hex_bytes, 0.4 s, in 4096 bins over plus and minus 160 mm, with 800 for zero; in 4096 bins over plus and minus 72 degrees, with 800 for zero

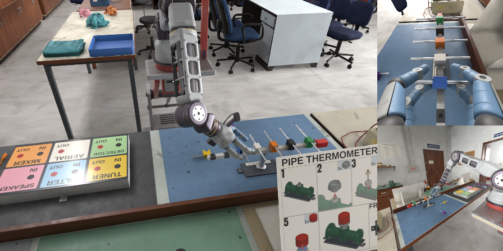R 193 607 708, 74 65 16, 19 2 -98, 40, tips 18 -28 147, 18 28 146, -18 22 144, -18 -22 144. Base. Camera 681, 0 59 81, 100 0 0

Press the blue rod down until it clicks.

7F88017E4800800800AC180080080080080080080083E81C8007C181A800800800
